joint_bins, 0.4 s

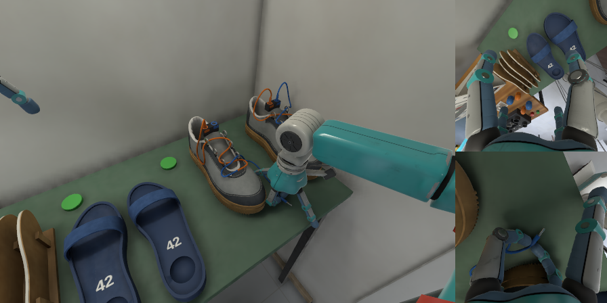R joints -2 20 -14 88 19 -81 -83, 310 -332 -1, 0 1 -100, -8 100 1, 5, tips 0 -9 111, 96 0 109, 0 9 111, -96 0 109. L joints 74 30 -69 84 -101 89 -23, 479 88 312, 0 0 -100, 0 -100 0, 126, tips 0 73 123, 73 0 123, 0 -73 123, -73 0 123. Torso joints 665. Base. Head -36 44. Camera 142 -48 463, 58 -42 -70, -59 -81 0

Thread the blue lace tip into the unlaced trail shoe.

128 128 128 128 128 128 128 0 128 131 127 126 128 129 128 124 125 130 128 130 128 128 128 128 128 128 128 255 128 128 128 128 128 128 128 128 128 128 128 128 128 128 128 128 128 128
